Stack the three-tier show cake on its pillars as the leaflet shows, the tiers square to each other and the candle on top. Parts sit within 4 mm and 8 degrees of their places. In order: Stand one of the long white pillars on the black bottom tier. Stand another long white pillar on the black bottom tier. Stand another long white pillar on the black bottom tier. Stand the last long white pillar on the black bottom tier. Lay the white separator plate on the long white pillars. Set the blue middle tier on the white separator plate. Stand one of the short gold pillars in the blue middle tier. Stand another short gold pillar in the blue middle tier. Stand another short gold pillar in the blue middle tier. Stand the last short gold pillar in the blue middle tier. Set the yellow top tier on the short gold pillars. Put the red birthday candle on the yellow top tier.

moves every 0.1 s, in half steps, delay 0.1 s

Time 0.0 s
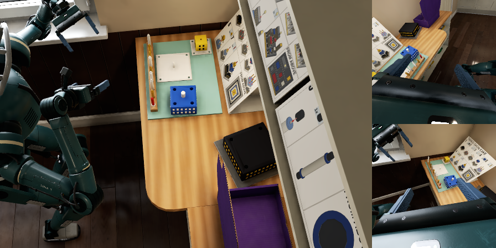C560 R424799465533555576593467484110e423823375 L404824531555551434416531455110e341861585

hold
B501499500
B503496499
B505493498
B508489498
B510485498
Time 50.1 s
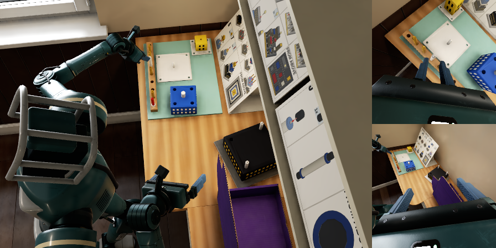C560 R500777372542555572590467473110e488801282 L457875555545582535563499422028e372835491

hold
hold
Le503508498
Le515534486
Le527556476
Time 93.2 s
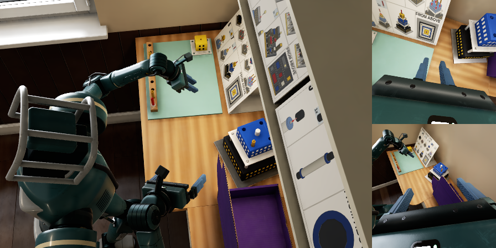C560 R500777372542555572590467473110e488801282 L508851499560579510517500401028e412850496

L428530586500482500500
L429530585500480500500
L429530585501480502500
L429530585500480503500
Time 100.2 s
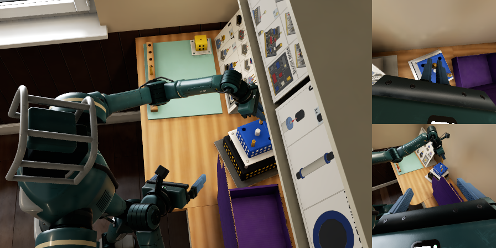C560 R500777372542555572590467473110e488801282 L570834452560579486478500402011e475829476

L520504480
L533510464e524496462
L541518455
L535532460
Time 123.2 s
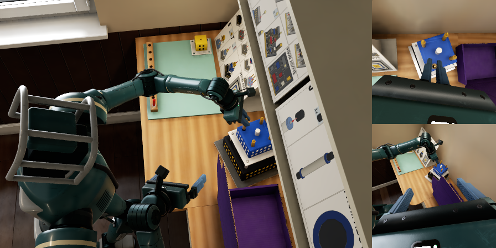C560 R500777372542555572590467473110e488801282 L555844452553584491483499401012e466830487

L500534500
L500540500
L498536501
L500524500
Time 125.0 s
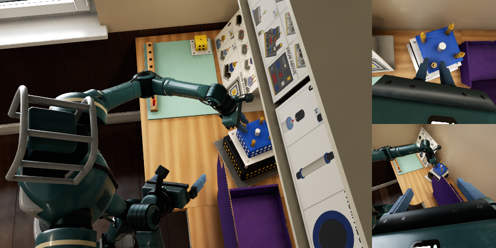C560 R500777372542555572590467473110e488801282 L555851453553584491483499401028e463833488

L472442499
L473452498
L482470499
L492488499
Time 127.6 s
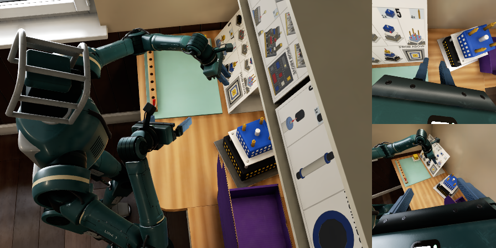C560 R491777417542556572590467473110e479801327 L539840497553584491483499401028e453829536

hold
hold
hold
hold
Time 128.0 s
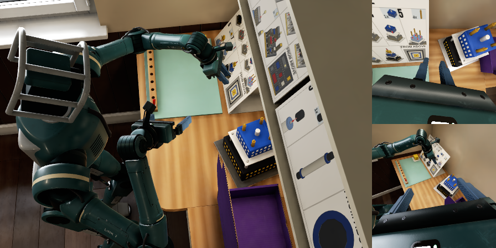C560 R491777418542555572590467473110e479801328 L539840498553584491483500401028e453829537

hold
hold
L498504514500498500540
L496512531500498500540
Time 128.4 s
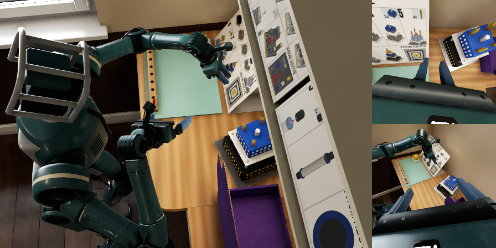C560 R491777418542555572590467473110e479801328 L539840498553584491483500401029e453829537

L493522556500496497540
L491528577499494496500
L490532591499492496500
L489536597500492497500
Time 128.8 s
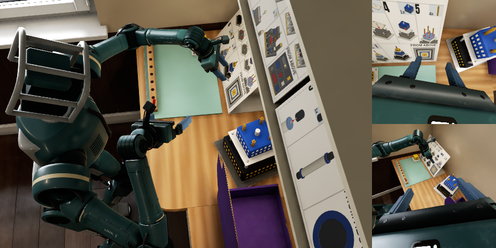C560 R491777418542555572590467473110e479801328 L538845511555583493487500401065e446829542

L489538600500492497500
L487536601500492497500
L484536601500492497500
L482538597499492496500
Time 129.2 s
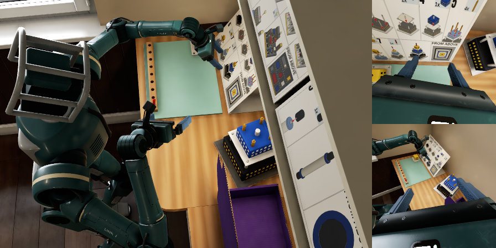C560 R491777418542555572590467473110e479801328 L535852533557582496493500400074e435828549

L476538597499492496500
L472538598500492497500
L466536594500492497500
L462536592500492497500
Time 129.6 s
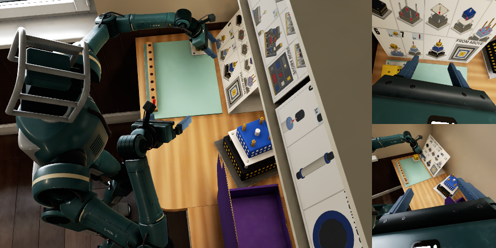C560 R491777418542555572590467473110e479801328 L530860554559581499499500400074e424826554

L456538590500494497500
L450538586500494497500e454482513
L445538583500492497500
L444538578500492497500
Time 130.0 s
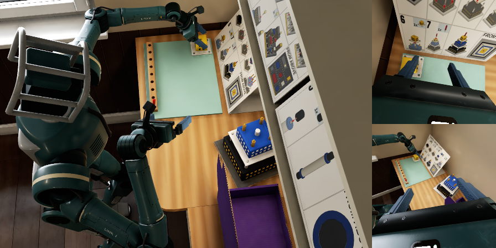C560 R491777418542555572590467473110e479801328 L520869572561579502504499400074e414821557

L451544573500494497500
L460550563500494497500
L477546543
L493534520502496499500
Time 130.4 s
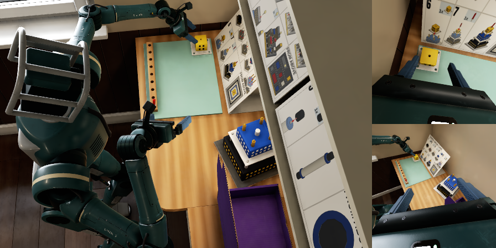C560 R491777418542555572590467473110e479801328 L510878587563578505509499400074e408819558

L501518504
L501506502
hold
hold
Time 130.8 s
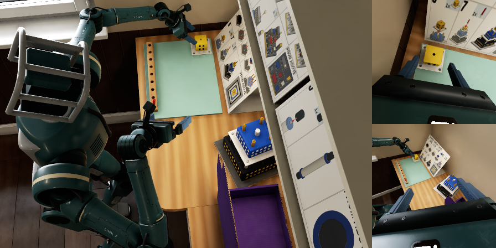C560 R491777418542555572590467473110e479801328 L510881589563577506510500400074e408822557

L506510501
L515522503498502501500
L526538505
L534546504
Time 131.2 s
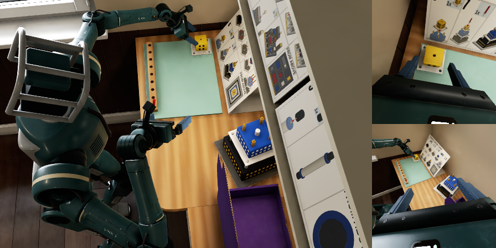C560 R491777418542555572590467473110e479801328 L513884589563578505509499400074e410825556

L534546502
L528540501
L521532501
L516522501
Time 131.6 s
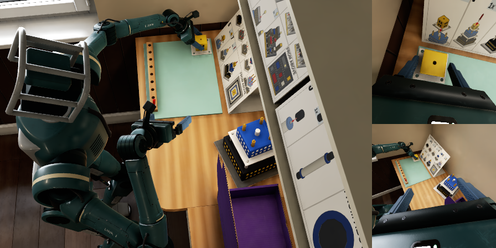C560 R491777418542555572590467473110e479801328 L519894590563578505509499400074e421833551

L508510501
L503504500
hold
hold
L500498500500500500473
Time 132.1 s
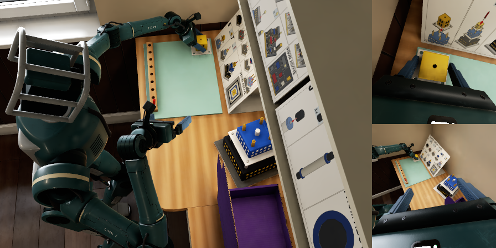C560 R491777418542555572590467473110e479801328 L521896590563578505509499400074e424835549

hold
hold
hold
hold
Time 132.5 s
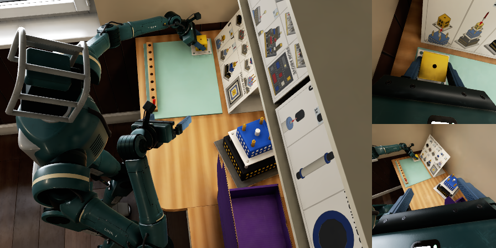C560 R491777418542555572590467473110e479801328 L521896590563578505509499400054e424835549

hold
hold
L500488500500500500490
L499472498
L498446491
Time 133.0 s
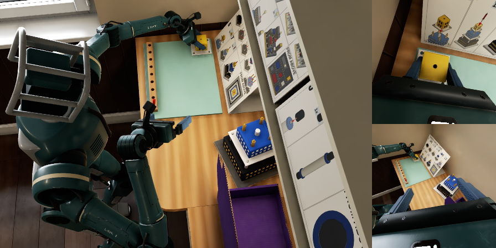C560 R491777418542556572590467473110e479801328 L521894590563578505509499400054e424835549

L495428481
L491422462
L488424446
L487432437
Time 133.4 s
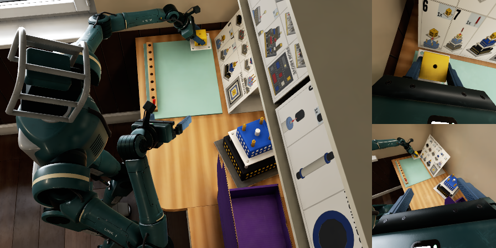C560 R491777418542555572590467473110e479801328 L519880584563578506509500400054e416827555

L486440440
L490458455499500498500
L495474471e486480505
L497490487
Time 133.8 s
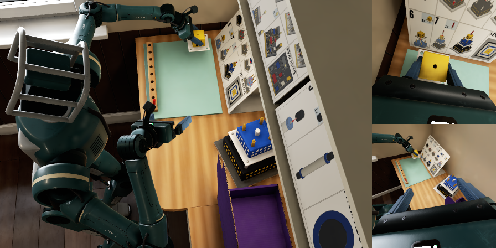C560 R491777418542555572590467473110e479801328 L517869573563578506509499400054e409815559

L499496496
hold
hold
hold
hold
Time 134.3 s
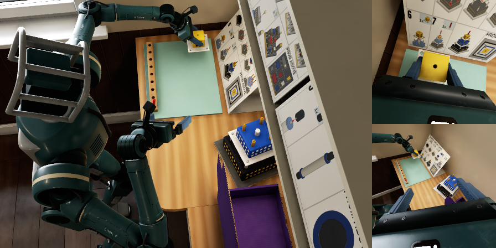C560 R491777418542555572590467473110e479801328 L517868572563578505509499400054e408815559

B500498501
B499494502
B498489504
B498483506
B497478508
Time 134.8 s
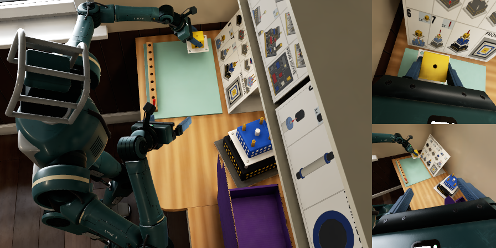C560 R491777416542556572590467473110e479801326 L515868570563578505510499400054e407815557

B496473510
B495469512
B495466513
B495464513
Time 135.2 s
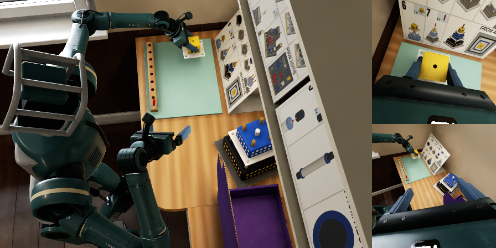C560 R490777408540556573591467476110e481801317 L510868562563578507513499401054e403815546

B496464514
B496464514
B495465513
L500500500 B495467512
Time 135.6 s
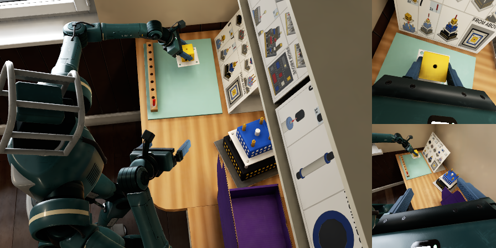C560 R490777396536555575592467480110e485801305 L504868551562578510517499401054e397815531

B496471511
B497475510
B497479508
B497484506
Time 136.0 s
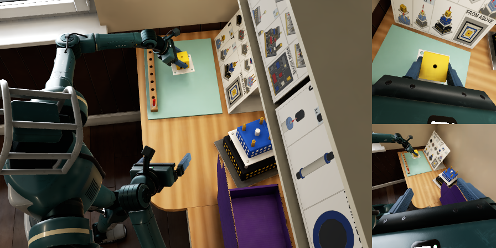C560 R490777386534555576593467483110e488801295 L499868542562578512520499402054e392815517

B498490504
hold
hold
hold
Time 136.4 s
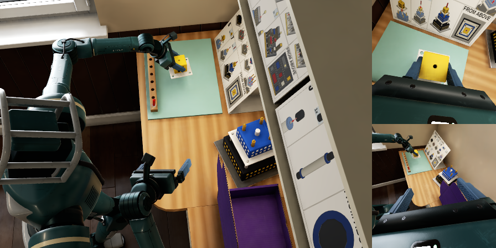C560 R490777382533555576593467484110e489801292 L497868538562578513521499402054e391815512

hold
hold
hold
hold
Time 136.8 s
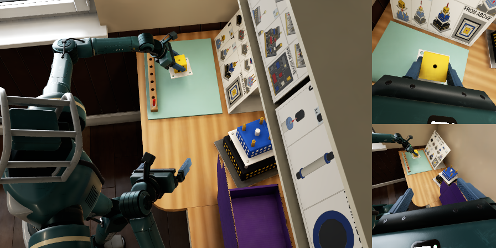C560 R490777383533555576593467484110e489801292 L497868538562578513521499402054e391815513

L509494488
L519486473500498500500
L534476449500496500500
L547466431500496500500
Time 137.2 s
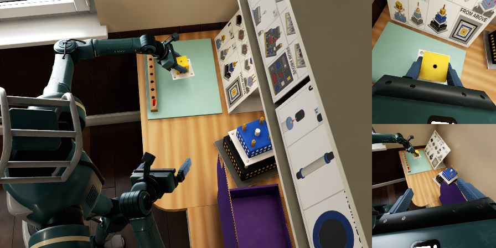C560 R490777383533555576593467484110e489801292 L499866534562578513522499403054e392816513

L558460418500496500500
L560458414500496500500
L560458414500496500500
L560458414499494498500
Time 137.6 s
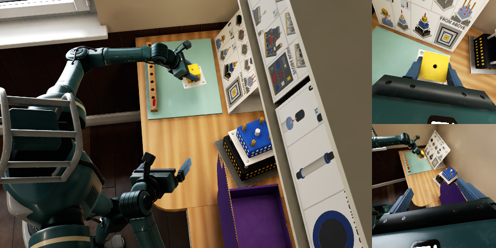C560 R490777383533556576593467484110e489801292 L511858517561578515525499403054e402824510

L560458411
L560458411500496500500
L560458414500496500500
L558458412500494500500
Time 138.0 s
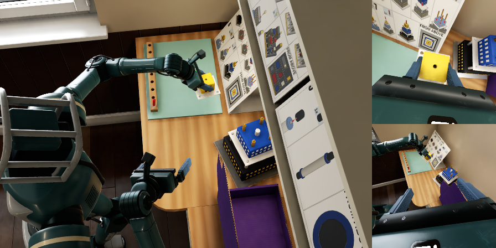C560 R490777383533556576593467484110e489801292 L524849498560578517529499404054e419831504

L558458412
L558458412502496499500
L560458414500496500500
L558458412499496498500
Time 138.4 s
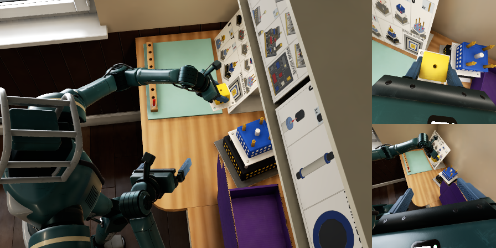C560 R490777383533556576593467484110e489801292 L537840480560578520532500405054e439831494

L558458412499496498500
L558462412500496500500e573452444
L557468413502496499500e565438450
L553478421502496499500e553442451
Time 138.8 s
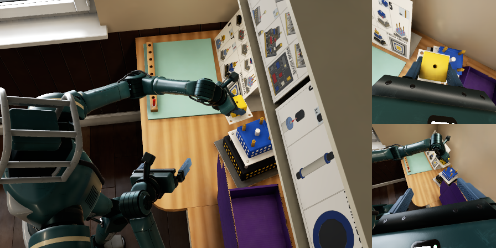C560 R490777383533556576593467484110e489801292 L550832461559578522535499406054e456824481

L537500444499498498500e533466464
L520516470e515486483
L507516490e504500495
hold
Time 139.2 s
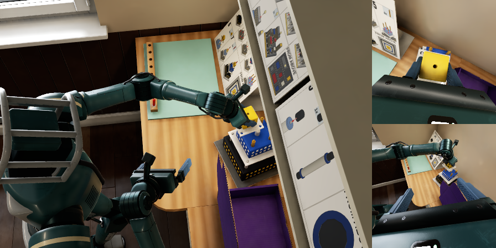C560 R490777383533555576593467484110e489801292 L557832451559577523537499407054e464816474

L498500501500500500500
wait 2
L500500500
L507500500
L520502497500498500500
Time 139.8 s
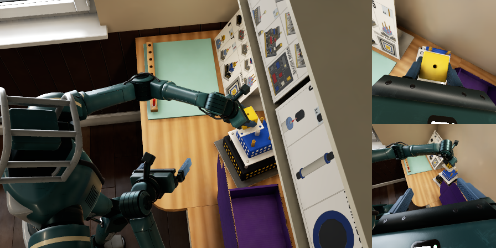C560 R490777383533555576593467484110e489801292 L557833451559577523537499407054e464816474

L538508494
L553518490501498502500
L548526491e521480461
L526530495e509488485
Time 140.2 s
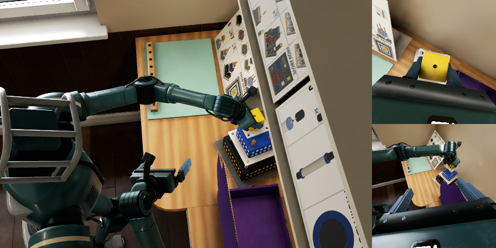C560 R490777383533556576593467484110e489801292 L564835450558578523538499408054e467814467

L508530501
L501524502
L500516500
hold
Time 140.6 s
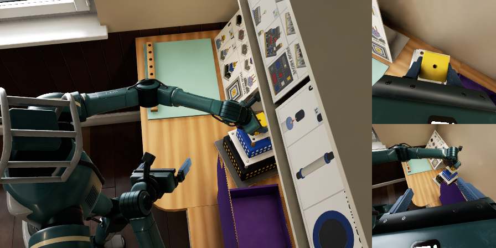C560 R490777383533556576593467484110e489801292 L568841449558578524538499408054e468813465

hold
hold
L500502500
L502506499
L502508499
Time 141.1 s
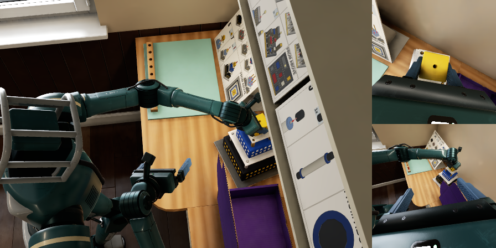C560 R490777383533555576593467484110e489801292 L568842449558578524538500408054e468814465

L500508500
hold
L500502500
hold
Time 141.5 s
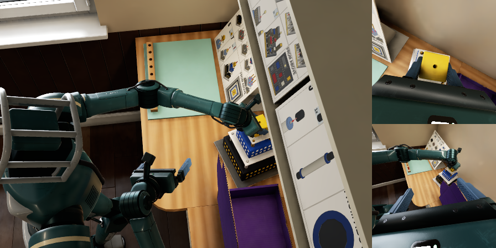C560 R490777383533555576593467484110e489801292 L568843449558578524538500408054e468815465

hold
L500502500500500500520
hold
hold
hold
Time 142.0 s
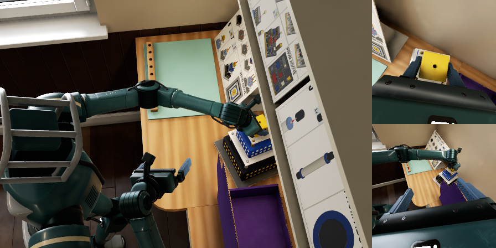C560 R490777383533555576593467484110e489801292 L568844449558578524538499408065e468815465

L498498501
L497488500
L492474496
L484446495
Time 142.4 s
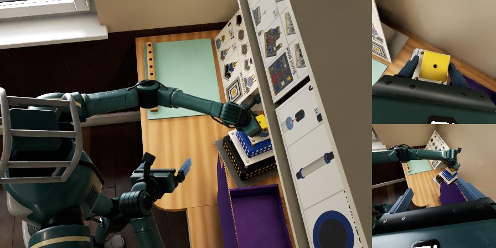C560 R490777383533555576593467484110e489801292 L568843449558578524538499408074e468814465

L472422496
L449428509500502500500
L424456529498504501460
L410492544500506503460
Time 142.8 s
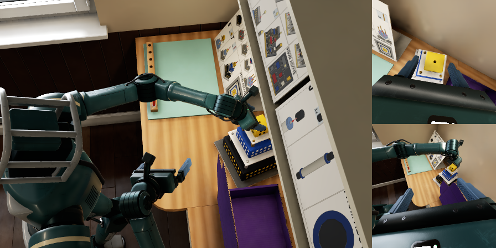C560 R490777382533555576593467484110e489801292 L561829449559578523538500407074e467810471

L409520550500506503460
L409540550500504503468
L409546550500504503500
L411548548498504504500
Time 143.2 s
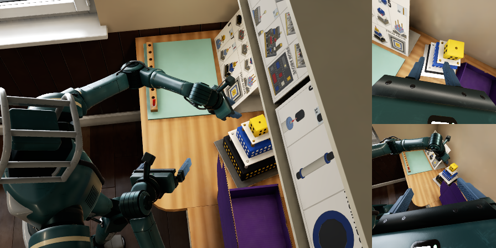C560 R490777383533555576593467484110e489801292 L542831459559578521534500406042e453816488

L412548550498504504500
L412548550500506503500
L411548551500506503500
L409548550500504503500
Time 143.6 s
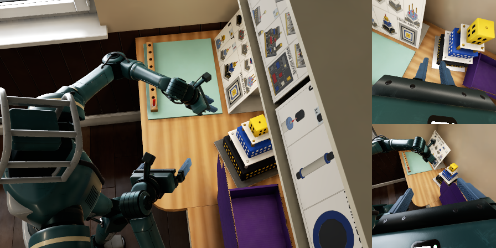C560 R490777383533555576593467484110e489801292 L523841469558579519531500405028e434820502

L411546548500504503500
L411546548500506503500
L412546550
L412546550498504501500
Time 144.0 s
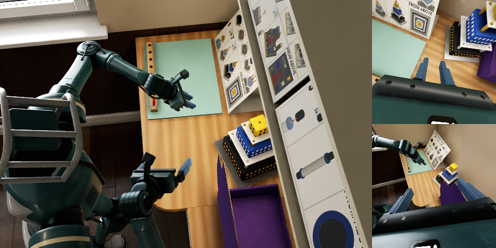C560 R490777383533555576593467484110e489801292 L504851479558580516527500404028e410816512

L411546548500506503500
L411544548500506503500
L411544548500506503500
L412546550
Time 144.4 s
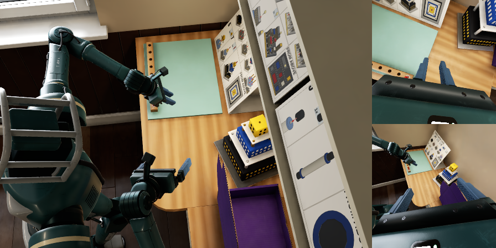C560 R490777383533555576593467484110e489801292 L485860490558581514524500403028e387799514

L414548549500504503500
L421554545500506503500
L431558541498506501500
L452552529498504501500
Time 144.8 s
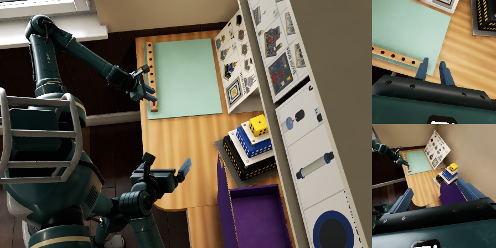C560 R490777382533555576593467484110e489801292 L466871500557581512521500402028e377783510

L479540519
L495524506
hold
hold
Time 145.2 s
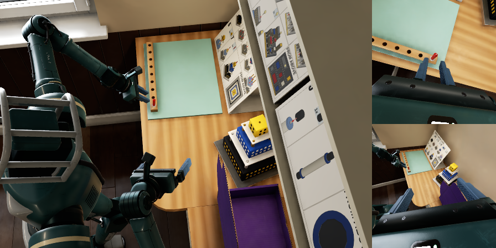C560 R490777383533555576593467484110e489801292 L460880504557582510519499402028e375783510

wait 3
L501500502
L503500500
hold
hold
